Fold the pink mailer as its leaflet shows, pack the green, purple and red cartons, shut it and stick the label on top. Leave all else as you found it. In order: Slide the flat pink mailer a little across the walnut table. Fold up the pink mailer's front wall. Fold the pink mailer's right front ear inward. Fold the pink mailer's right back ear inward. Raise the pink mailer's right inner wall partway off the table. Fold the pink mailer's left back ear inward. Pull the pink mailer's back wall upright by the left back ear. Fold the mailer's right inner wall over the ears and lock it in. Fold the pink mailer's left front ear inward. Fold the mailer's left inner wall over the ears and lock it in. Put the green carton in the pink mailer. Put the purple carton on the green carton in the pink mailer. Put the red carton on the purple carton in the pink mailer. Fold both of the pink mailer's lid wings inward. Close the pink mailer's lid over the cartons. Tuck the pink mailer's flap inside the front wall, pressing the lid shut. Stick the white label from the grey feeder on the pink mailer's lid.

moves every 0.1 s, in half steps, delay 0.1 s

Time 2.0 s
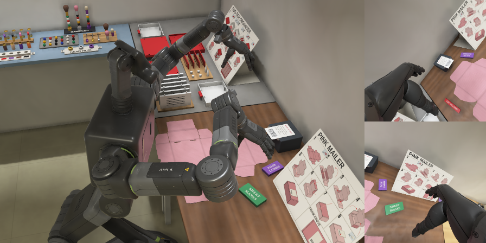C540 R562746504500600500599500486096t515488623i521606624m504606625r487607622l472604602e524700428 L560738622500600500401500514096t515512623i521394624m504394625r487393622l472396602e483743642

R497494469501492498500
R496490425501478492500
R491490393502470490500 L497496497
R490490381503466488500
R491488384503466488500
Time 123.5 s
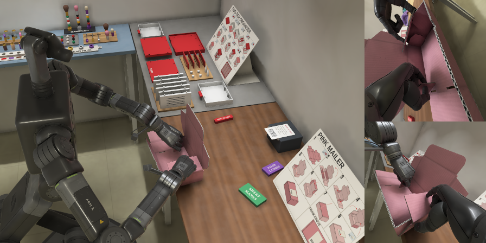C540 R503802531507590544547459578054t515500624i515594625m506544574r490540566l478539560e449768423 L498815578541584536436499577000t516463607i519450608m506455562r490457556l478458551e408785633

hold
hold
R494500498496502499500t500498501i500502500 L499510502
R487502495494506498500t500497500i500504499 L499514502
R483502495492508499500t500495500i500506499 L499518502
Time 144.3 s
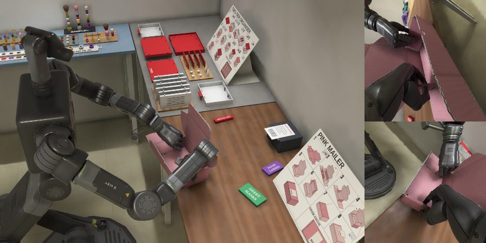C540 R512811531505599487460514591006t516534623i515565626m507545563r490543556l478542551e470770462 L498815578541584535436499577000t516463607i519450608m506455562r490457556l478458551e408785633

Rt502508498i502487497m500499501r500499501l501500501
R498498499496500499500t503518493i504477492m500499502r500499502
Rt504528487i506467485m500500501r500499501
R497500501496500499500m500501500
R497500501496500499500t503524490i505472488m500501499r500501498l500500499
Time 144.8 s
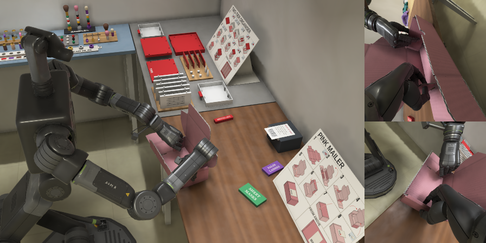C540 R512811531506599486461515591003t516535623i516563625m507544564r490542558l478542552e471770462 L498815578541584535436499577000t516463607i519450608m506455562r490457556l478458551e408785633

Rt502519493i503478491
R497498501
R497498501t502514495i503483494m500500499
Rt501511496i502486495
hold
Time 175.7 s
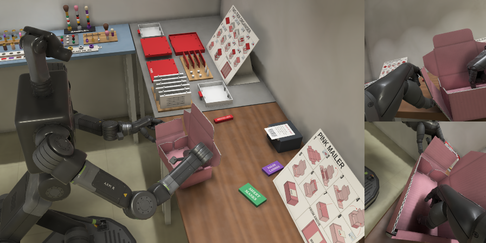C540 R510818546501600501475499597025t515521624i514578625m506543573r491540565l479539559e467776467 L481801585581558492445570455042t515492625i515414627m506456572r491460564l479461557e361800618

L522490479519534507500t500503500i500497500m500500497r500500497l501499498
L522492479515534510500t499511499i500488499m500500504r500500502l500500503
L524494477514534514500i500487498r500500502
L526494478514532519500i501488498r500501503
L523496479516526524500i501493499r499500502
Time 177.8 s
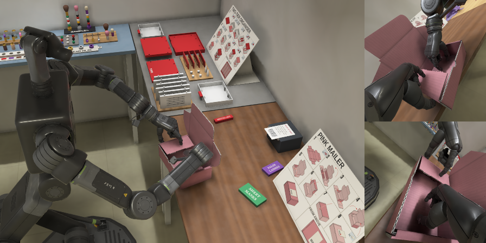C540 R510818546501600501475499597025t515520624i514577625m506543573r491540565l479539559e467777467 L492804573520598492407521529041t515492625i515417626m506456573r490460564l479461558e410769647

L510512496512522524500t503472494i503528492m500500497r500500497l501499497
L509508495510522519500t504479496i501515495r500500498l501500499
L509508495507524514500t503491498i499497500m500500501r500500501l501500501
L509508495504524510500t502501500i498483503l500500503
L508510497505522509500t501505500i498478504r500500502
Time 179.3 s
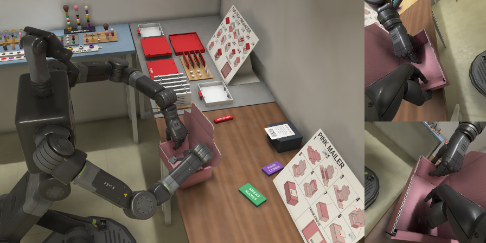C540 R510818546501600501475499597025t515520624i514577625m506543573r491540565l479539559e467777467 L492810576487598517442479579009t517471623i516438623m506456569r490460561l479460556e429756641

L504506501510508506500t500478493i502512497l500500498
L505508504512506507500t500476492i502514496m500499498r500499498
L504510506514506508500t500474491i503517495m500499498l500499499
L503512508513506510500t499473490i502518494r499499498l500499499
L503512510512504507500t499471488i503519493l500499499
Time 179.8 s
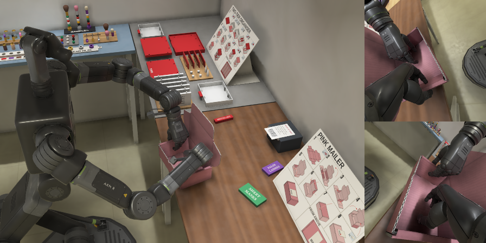C540 R510818546501600501475499597025t515521624i514578626m506543573r491540565l479539559e467777467 L493810576484595527450468581009t519471624i516438624m506455565r490459558l479459553e435754637

L501514509509502506500
Lt499469487i504521492m500500499
hold
L500512511502498501500t498467486i503522491r500499499l500500499
L497510512493500497500t498467485i502523490m500500499
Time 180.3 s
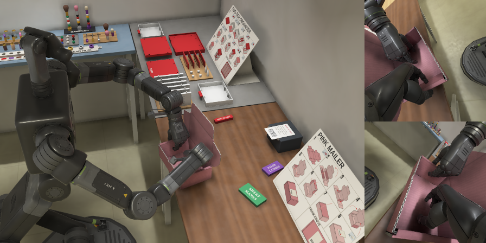C540 R510818546501600501475499597025t515521624i514578626m506543573r491540565l479539559e467777467 L493810576483594529452466581009t520470624i518438624m506455564r490458557l478459552e436753635

L497508512482502491500
L496504511475504488500e457512537
L494504509478502489500
L498504506t496472487i498525489r500500499l500499499
L499504502498500499500
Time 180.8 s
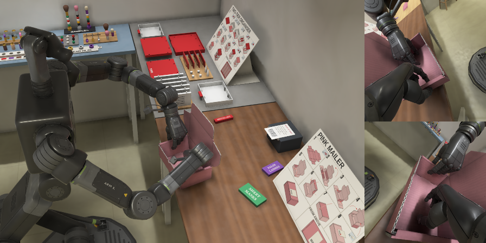C540 R510818546501600501475499597025t516520624i514578625m506543573r491540565l479539559e467777467 L492810577493599512451486586004t521466622i522437624m506455563r490457557l478459551e428755642

Lt497474489
hold
hold
L507506503504500501500t500477491i504523491m500499499
L507506503507500503500t499484494i503516494
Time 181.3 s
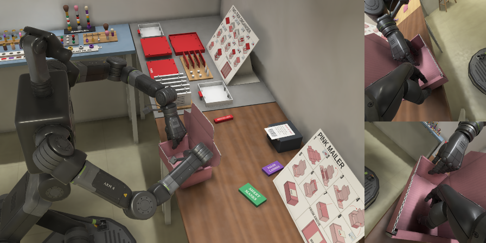C540 R510818546501600501475499597025t515521624i514578625m506543573r491540565l479539559e467777467 L492810577493599512452486587004t517466623i516437624m506455563r490457556l478458551e427756643

Lt498488496i502511497
Lt497491497i501508498
L505506504t497493498i500506499
Lt497495499i500504499
Lt498492498i501506499m500501501l501501501
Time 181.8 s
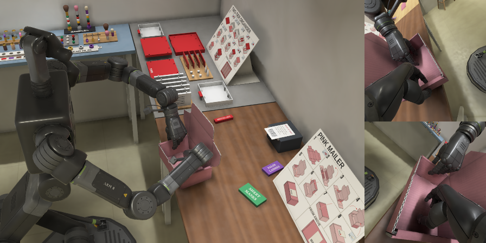C540 R510818546501600501475499597025t515521624i514578625m506543573r491540565l479539559e467777467 L492810577492599515453483586007t517467623i516437624m506454562r490457556l478458551e428755642

L505506504t499482494i502516495m500501502r500500501
Lt501472487i504525489
Lt502471487i504525489m500500501
Lt502470486i505527488m500500499
L505504504499498497500i505526489r500500499
L504502506493498495500l500499499
L504502506490498494500
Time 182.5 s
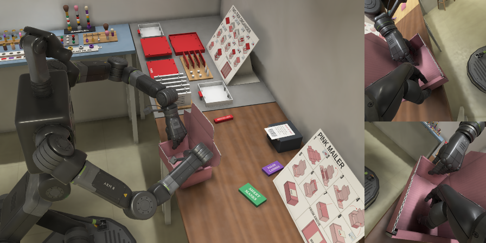C540 R510818546501600501475499597025t515521624i514578625m506543573r491540565l479539559e467777467 L492810577492599514453484587005t516467623i516439624m507456563r490457557l478459552e428755642

L504502506490498494500
L504500506490498494500
L504500506491498494500
L505500504493498495500
Lt502473488i505528488m500499500
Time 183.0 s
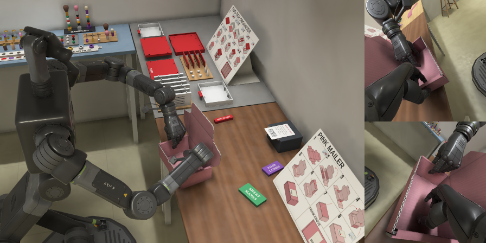C540 R510818546501600501475499597025t515521624i514578625m506543573r491540565l479539559e467777467 L492810577497600504452495588004t516465622i515438624m507456563r490457556l478458551e424757645

hold
hold
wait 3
L504498501495500496500
L503498503488500493500
L503496503484500491500
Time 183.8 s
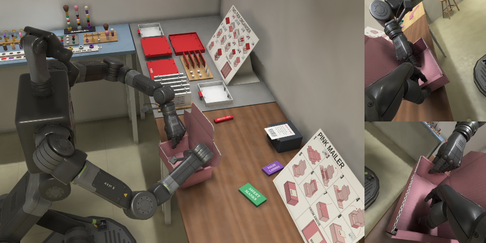C540 R510818546501600501475499597025t515521624i514578625m506543573r491540565l479539559e467777467 L492810577499600502452498588004t516465623i517438625m507455563r490457556l478458551e422758646

L503494503484498491500
L504494501485498490500
L504492501487498490500
L505490498490500494500t502473488i504524488
hold
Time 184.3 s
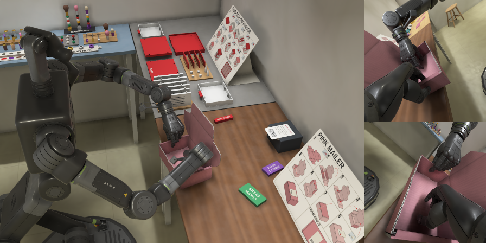C540 R510818546501600501475499597025t516520624i514577625m506543573r491540565l479539559e467777467 L492810578506599489452513587000t517461622i517443624m507455563r490457556l478458551e416761648

hold
hold
hold
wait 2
L504498495506498502500t502478491i504521490
L507504494511498504500t502482493i504518492
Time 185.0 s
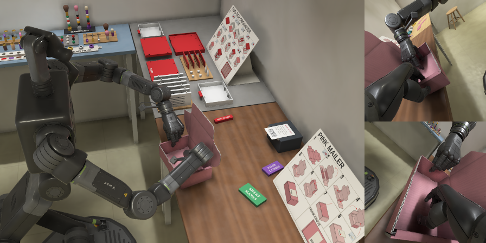C540 R510818546501600501475499597025t516520624i514577625m506543573r491540565l479539559e467776467 L492810578506599487453515587000t516461622i516443624m507455563r490457556l478458551e415761648

L507510494515500506500t501484494i503516493
L505516493515500506500t501485494i501515493
L500522494t498486495i498514494
L501528496503498503500t499487495i500512495
L503532499t501486495i501510496
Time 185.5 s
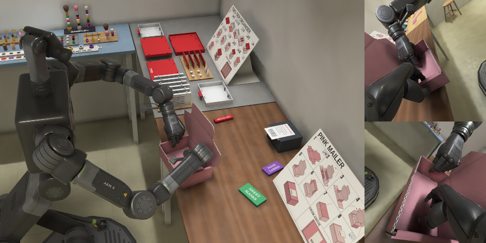C540 R510818546501600501475499597025t515520624i513577625m506543573r491540565l479539559e467776467 L492811578502600497452504588000t517462623i517444623m507455563r490457556l478458551e420760647

L502536501t501486495i502511496
Li502510497
hold
L499532502i501509497
Lt501485495
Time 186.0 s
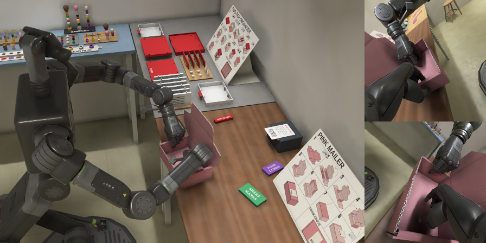C540 R510818546501600501475499597025t514520624i514578625m506543573r491540565l479539559e467777467 L492812577503600497452504588000t516465623i517446623m507454561r490457556l478458551e420760646

hold
hold
R500516494 L502518501508500507500
R498512495497500503500 L504508500513500510500
R490510494497504503500 L501504503511504509500
R478508495497510501500i501499500 L497500507507508505500
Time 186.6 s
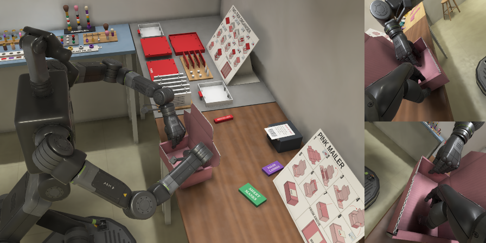C540 R510818546500600501475499597025t514520624i514578626m506543573r491540565l479539559e467777467 L492812577500600501452499588000t516464623i516445623m507454561r490457556l478458551e422759645

R468508498497512501500 L492500510504512501500
R463508500497514501500 L487500512502514501500t500487496
R461508500497516501500 L484502513502514501500
R460508499499516502500 L482502512500514500500e494492509
R461508500499516502500 L482502512500516500500
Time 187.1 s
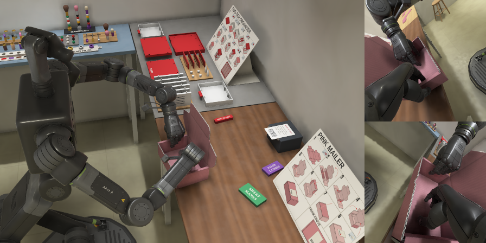C540 R504818546500600500486500599028t513518624i514577625m506543573r491540565l479539559e463780462 L490812579498600505462495593000t516463623i516444624m507455562r490457556l478458551e422758645

R463508500497514501500 L484502513502514501500
R475508498 L490502509502510501500
R486508497499504502500
Lt501489496i502512495
hold
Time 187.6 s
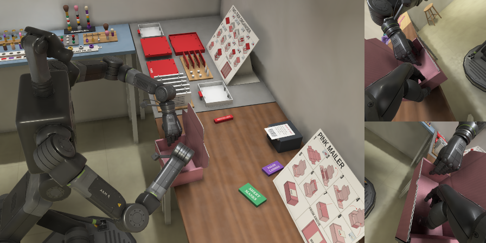C540 R498818546500600500496500600028t513518624i514578625m506543573r491540565l479539559e460783459 L488811581499600505472495596000t516463623i516443624m507455563r490457556l478458551e422757647

B501501500
B507504500
B519512500
B533520500
B543526500
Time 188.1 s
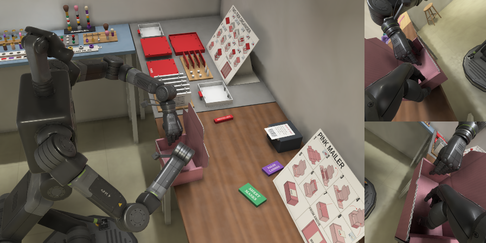C540 R499818548500600501496499600028t515518624i515578625m506543573r491540565l479539559e462783462 L489811583499600506472494596000t516463623i516443624m507455563r490457556l478458551e424757649

B549530500
B549531500
B544527500
B536522501
B524514501
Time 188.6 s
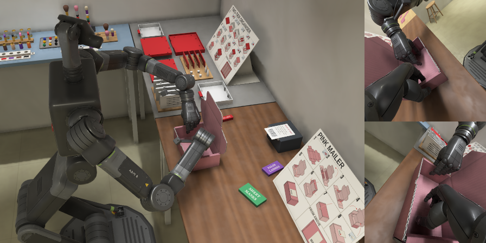C540 R520818570499600500496500600028t517516625i515576625m506543573r491540565l479539559e482783482 L510812604498600505472495596000t516463623i516444624m507454562r490457556l478458551e444757669

hold
hold
hold
hold
Lt499493498i501507498r500499500
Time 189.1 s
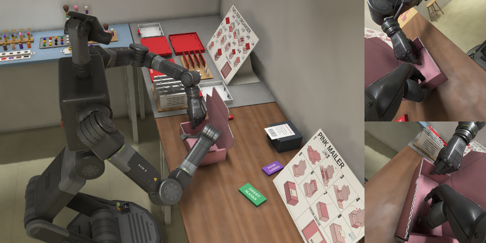C540 R524818574500600501496499600027t515519624i515578626m506543573r491540565l479539559e487783486 L515812609499600505472494596000t516463623i516444623m507455563r490457556l478458551e449757674

Lt499495498i501505498
Lt499493498i501507498
Lt500491497i502509497
Lt500489496i502510496
Lt500487495i502512495
hold
R500482500500502500500 L500498500t499489496i501510496
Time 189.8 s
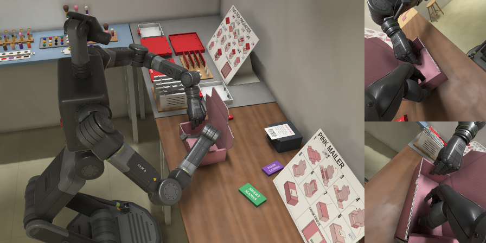C540 R524818574499600500496500600027t515518624i515577625m506543573r491540565l479539559e487783487 L515812609498600505472495596000t516463623i517444623m507454563r490457556l478458551e449757674

R501454498500504500500t500498500i500501500r500500501
R501422498500510500500t500497500i500502500m500500501l500500501 Lt500494498i501505498
R500404496500518500500t500497500i500503500 Lt501500500i501500500
R500400489500524500500t500496500i500504500 L499490497t500501500i500499500
R503406482500526500500 L499474497t500501500i500498500
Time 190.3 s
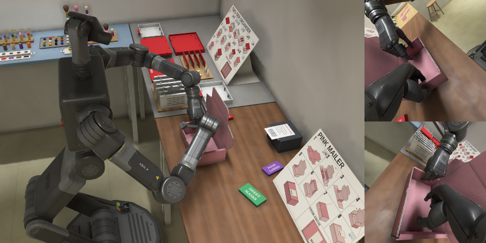C540 R525802574500600500505500600032t515515624i515579625m506543574r491540566l479539560e490779486 L515811609498600505472495596001t516465624i517443624m507454563r490457556l478458551e449757674

R513422468500526500500t500496500i500503500 L499454497500498500500i499500500
R525442450500526500500 L497444497500494500500i500499500
R534462432500526500500t500496500i500503500 L495434502498484499500t500506500i500495500m500500501r500501501l500500501
R540476417500526500500 L487424512496474499500t500514500i500488501m500502504r500502503l500502503
R543484409500526500500t500497500i500503500 L471432534496466499500t500508500i499492501m500501503r500501503l501503505
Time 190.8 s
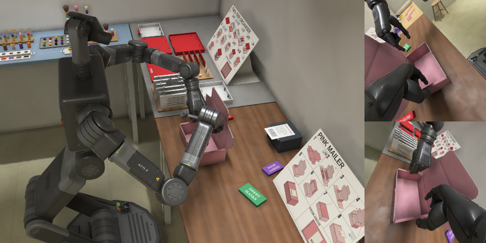C540 R531786562500600501529499596039t515510624i515584625m506543574r491540566l479539560e493773479 L514799610498600504464495593006t516468624i516439624m507455563r490457556l478458551e448753676

R546486408500526500500t500498500 L453458559497464497500t500510500i499489501m500502508r500502506l501501503
R546492413498524499500t500497500i500503500 L441482577498464499500t499504501i499494501m500501507r500501504l501502503
R551502417498526499500 L434492583496464499500t499509501i499490501m500500506l501501503e391468551
R553516427500526500500t500496500i500504500 L432502567496466499500t500504500i500495500m500499503r500500502
R558532435500526500500 L429518536498468499500t500507500i500493500r500500502
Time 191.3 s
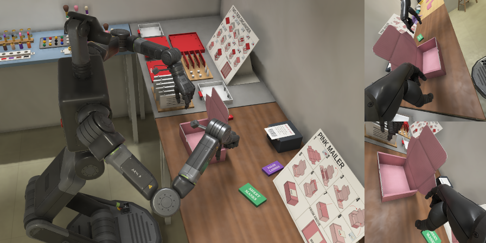C540 R544785539500600500550500586044t515506625i515587625m506543574r491540566l479539560e488769465 L501791626500600501436499577026t515482625i515424626m507457573r490459562l479461557e427745689

R563544441498526499500t500497500i500504500 L444520512498476499500t500504500i500497500r500500502l500500502
R566554444498526499500t500498500i500502500 L471512501m500500501r500500502
R566560449500526500500t500497500i500503500
R567560452500526500500 L501500498
R567558452499526497500t500496500i500503500 Lr500500501
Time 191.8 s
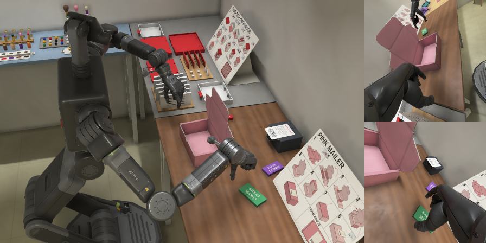C540 R561798524499600501569500572051t515502625i515592626m506543574r491540566l479539560e485771462 L492794629500600500426500567033t515486625i515420625m507456574r490459565l479461559e413742693

R568558450499526497500
R551546460499520497500t500498500
R525520482 L498498499
hold
R497496501500500500500
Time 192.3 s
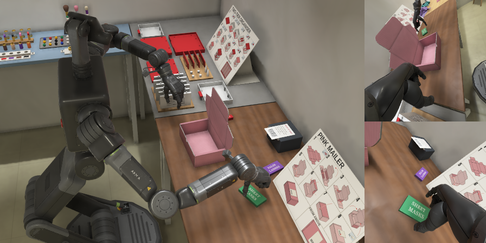C540 R573809515500600500580500560055t515499625i515594626m506543574r491540566l479539560e486772466 L492794629500600500426500568034t515487625i515420625m507456574r490459566l479461559e413742693

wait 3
L498498499
L496496499
L494496498
hold
hold
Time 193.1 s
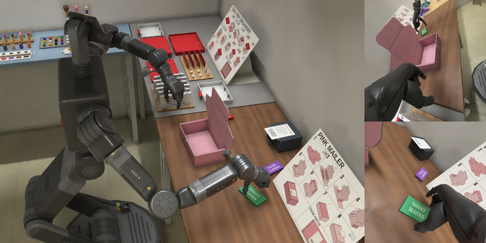C540 R573809515500600500580500560055t515499625i515594626m506543574r491540566l479539560e486772466 L492794629500600500426500568034t515487625i515420625m507456574r490459566l479461559e413742693

hold
R500510500
R500524500t500505501i500495501m500500499r499500499l500500499
R498532499t500502500i500499500m500501500r499500500l500501500
R498530499t500501500m500501500l500501500
R498530499t500504500i500497500m500500499r500500499l500500499
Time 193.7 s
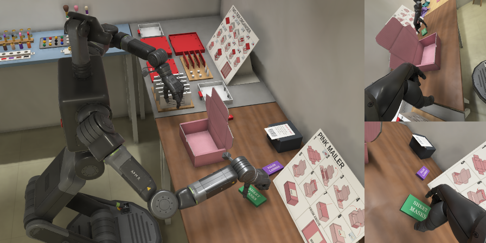C540 R573813515500600500580500560051t515501625i515592626m506544574r490540565l479539559e486774466 L492794629500600500426500568034t515487625i515420625m507456574r490459566l479461559e413742693

R500526500t500502500i500498500m500499500r500500501l500499500
R498516499t500503500i500497500
Rr500500501
Rt500499499i500501499
Rt500500499i500499500
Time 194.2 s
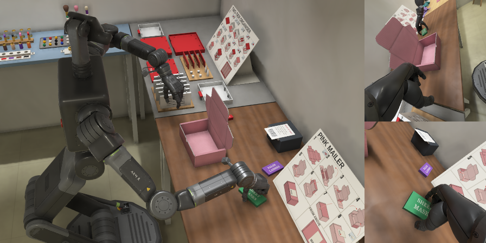C540 R573818515500600500580500560047t515504625i515589626m506543574r490540566l478539559e485775467 L492794629500600500426500568034t515487625i515420625m507456574r490459566l479461559e413742693

Rt500506500i500494500m500500498r500500498l501501499
Rt500504500i500495500m500501500r501500500l501500500
R500498500t500505500i500496500m500500501r501500500
Rt500504500i500496500r500500501l500500501
Rt500504500i500495500
Rt500504500
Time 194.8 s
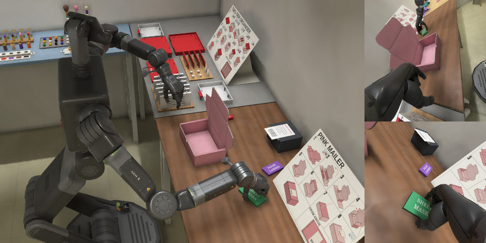C540 R573818515500600500580500560039t515509624i515584626m506543574r491540566l479539559e485775468 L492794629500600500426500568034t515487625i515420625m507456574r490459566l479461559e413742693

Rt500504500i500495500
Ri500495500
R498498499t500501500i500498500
Rt501505500i501495500m500500498r500500499l500500499
Rt500510499i501491499m500500497r500500497l501500497
R498496499t500512499i501489499m500500497
R498482499t500513498i501487498m500500497r500500497
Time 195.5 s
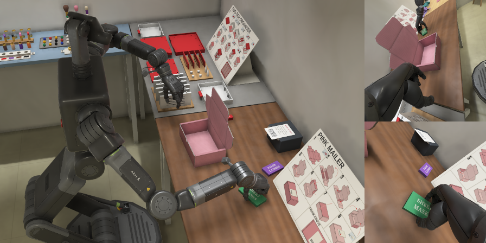C540 R573818515500600500580500560033t515513624i515579626m506543572r490540565l479539558e485775467 L492794629500600500426500568034t515487625i515420625m507456574r490459566l479461559e413742693

R498464499t501512499m500500497r500500497l501500497
R500452500m500500497
R500454500t501512499m500500497r500500497
R500472500m500500497r500500497l500500498
R498488499
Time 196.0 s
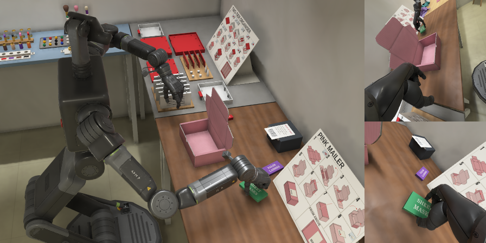C540 R573810515500600500580500560032t515514624i515578625m506543568r490540561l480539555e486773466 L492794629500600500426500568034t515487625i515420625m507456574r490459566l479461559e413742693

Rm500500497r500501497l500500498
hold
R494494504
R474472522500504500500m500501498r499501499l500501499
R450450543500508500500
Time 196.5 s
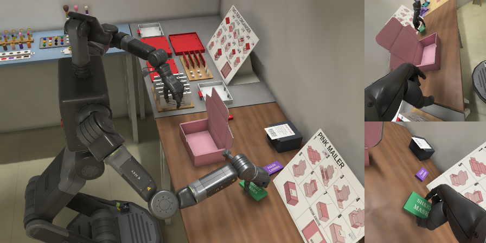C540 R572809516500600500580500560032t515514624i515578625m506543565r490541557l479539552e486773466 L492794629500600500426500568034t515487625i515420625m507456574r490459566l479461559e413742693

R436440552500510500500
R431440554500510500500m500501499r500501499l500501499 L497498501
R432442552500510500500
R430446551500512500500
R429450553500510500500
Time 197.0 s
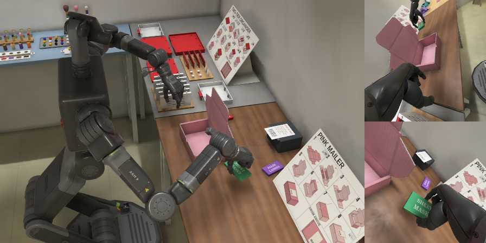C540 R556794530500600500585500552033t515514624i515578625m506545563r490542556l478541551e484773464 L491794629500600500426500568034t515487625i515420625m507456574r490459566l479461559e413742693

R432456557500510500500
R440472562499510502500
R447490572501510503500
R454510581501510503500
R460522588500510500500
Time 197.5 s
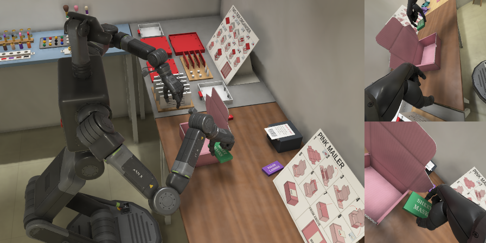C540 R540787546500600500590500544033t515513624i515578625m506545563r490542556l478541551e487776472 L491794629500600500426500568034t515487625i515420625m507456574r490459566l479461559e413742693

R466528590500510500500
R468530591500510500500
R465530592500510500500
R463530591500510500500
R466530590500510500500
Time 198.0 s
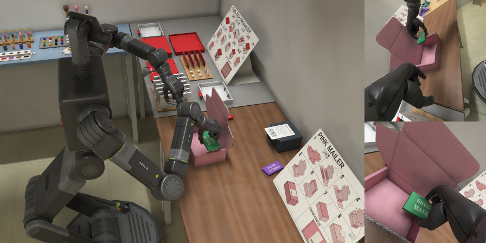C540 R530795570500600500594500535033t515514624i515578625m506545563r490542556l478541551e489783492 L491794629500600500426500568034t515487625i515420625m507456574r490459566l479461559e413742693

R468530584500510500500e498504570
R479518552e503496540
R491504516e504496512
hold
hold
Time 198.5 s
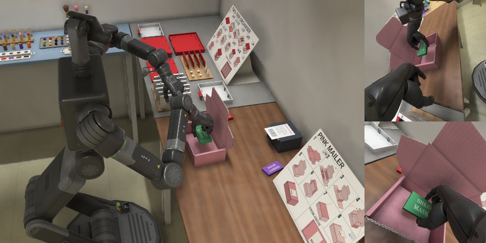C540 R525800585500600499595500530033t515514624i515578625m506545563r490542556l478541551e488784506 L491794629500600500426500568034t515487625i515420625m507456574r490459566l479461559e413741693

hold
hold
R501498498
hold
hold
hold
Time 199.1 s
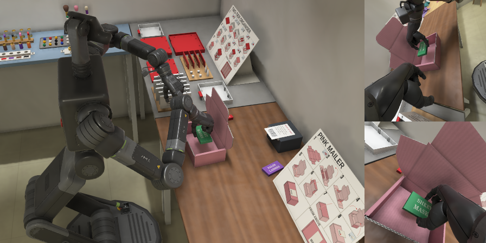C540 R525800585500600500595500530033t515514624i515578625m506545563r490542556l478541551e488784506 L491794629500600500426500568034t515487625i515420625m507456574r490459566l479461559e413741693

R499520497
R499540497
R499552497500502500500
R501548498
R500546500
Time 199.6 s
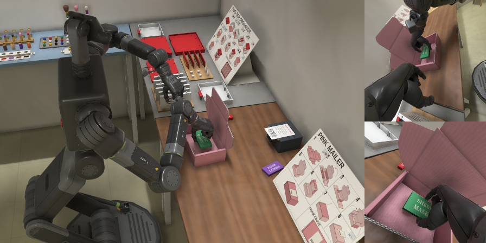C540 R525808585500600500596500530033t515514624i515578625m506545563r490542556l478541551e486787505 L491794629500600500426500568034t515487625i515420625m507456574r490459566l479461559e413741693

R498540499
R498532499
R499522497t501510499i501491499r500501500l500501500
R501510498t500503500i500497500l500501500
Rt500499500i500501500r500499500l500499500
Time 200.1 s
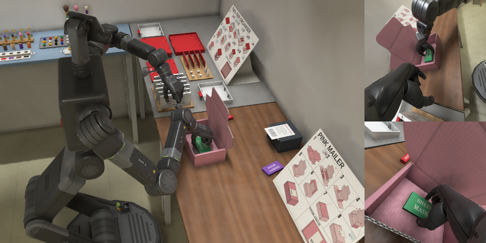C540 R525817585500600500596500530033t515513624i515578625m506545563r490542556l478541551e482790503 L491794629500600500426500568034t515487625i515420625m507456574r490459566l479461559e413741693

Rt500499500i500501500r500499500l500499500
Rt500498500i500502500
Rt500498500i500502500
Rt500494500i500506500m500499502r500500501l501500501
Rt500495500i500506500m500499506r500498503l501498503
Rt500497500r500499506l501499505
Rm500500506r500499504
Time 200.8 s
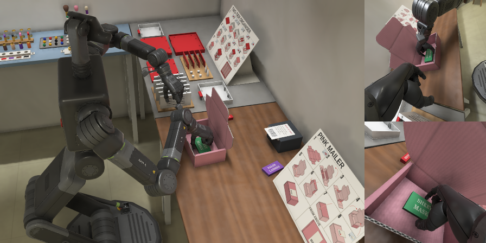C540 R525818585500600500596500530043t515507624i515586625m506544566r490540558l478540553e482790503 L491794629500600500426500568034t515487625i515420625m507456574r490459566l479461559e413741693

Rm500500506r500500503l500500502
Rr500500502l500500503
Rm500500504r500500502
Rr500500502
Rr500500502l500500502
R499494497r500500502 L501494496
